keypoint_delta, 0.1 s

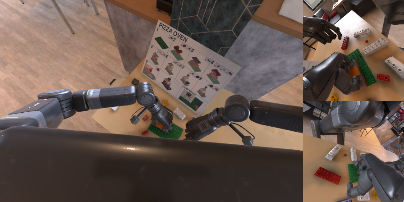R 182 598 91, 0 100 0, -90 0 -43, 37, tips 15 11 113, 15 83 114, 6 43 75, -10 40 66, -21 39 59. L 43 657 156, -7 100 -3, -86 -5 51, 16, tips 17 -25 107, 17 -67 108, 6 -44 66, -10 -41 59, -22 -41 54. Base. Head 5 66. Camera 692, 0 92 40, 100 0 0

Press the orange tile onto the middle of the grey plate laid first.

R500500500504500502496500498t500500500i500500500m500500500r500500500l501500500 L500504499503499500496499504t500498499i501504498m500501500r500500500l501500500 B500500500
